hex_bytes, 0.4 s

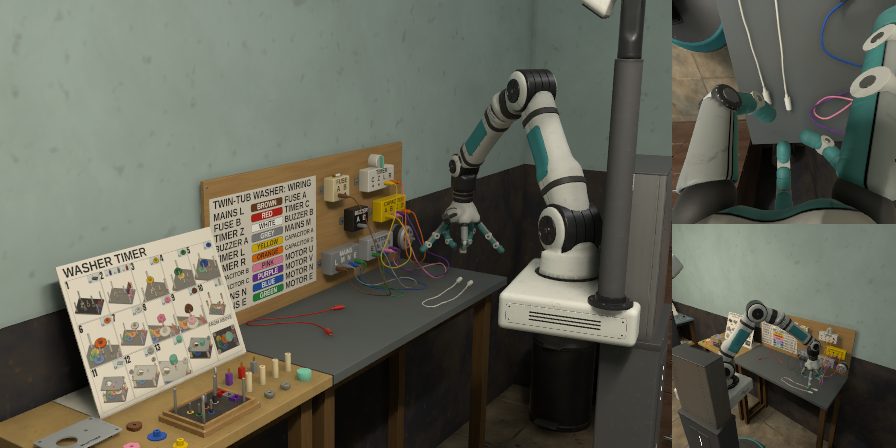R 363 617 2357, 0 100 6, 0 -6 100, 40, tips 0 -28 133, 113 -37 129, 17 23 132, -17 22 133, -111 -36 131. Base. Camera 721, 0 22 97, 100 0 0

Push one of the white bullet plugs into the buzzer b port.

80F809A7E9517FF9CDBF9800800800800800800800800800800800800800800800800800800
